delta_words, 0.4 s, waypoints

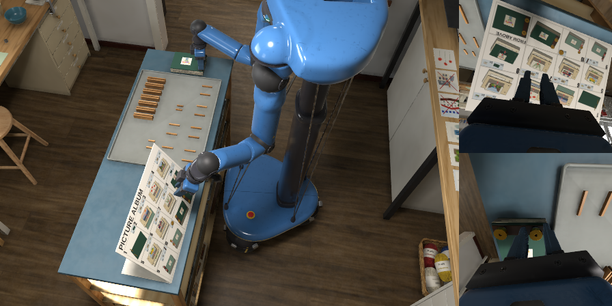R -132 1454 1455, 0 100 -1, 4 -1 -100, 32. L -174 1300 679, -50 87 3, -7 0 -100, 22. Base. Camera 1510, 0 84 54, 100 -1 0

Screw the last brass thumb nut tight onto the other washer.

R left 1 down 1 away 2 ccw 54 L right 0 B500500500
